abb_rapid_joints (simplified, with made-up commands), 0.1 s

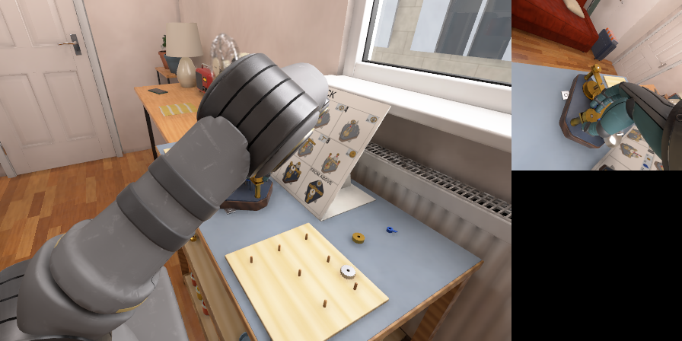R joints 5 49 50 75 2 69 -92, 430 295 93, 1 0 -100, -57 82 -1, 29, tips 13 18 105, 20 60 106, 6 60 105. Torso joints 450. Base. Camera 158 -196 428, 41 76 -50, 88 -47 1
MoveAbsJ [4.7,48.5,49.9,75.0,1.8,69.0,-92.0], v10, fine, tool0;
g_MoveTo 29.1;
Set_thumb [13.1,18.5,104.7];
Set_index [20.4,60.2,105.7];
Set_middle [5.8,60.1,105.5];
Set_torso [449.9];
Set_base [0.0,0.0,0.0];

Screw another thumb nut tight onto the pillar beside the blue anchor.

MoveAbsJ [-9.5,62.7,49.7,48.0,-9.7,99.0,-114.7], v1500, fine, tool0;
g_MoveTo 29.3;
Set_thumb [13.1,18.6,104.7];
Set_index [20.4,60.1,105.7];
Set_middle [5.8,60.0,105.5];
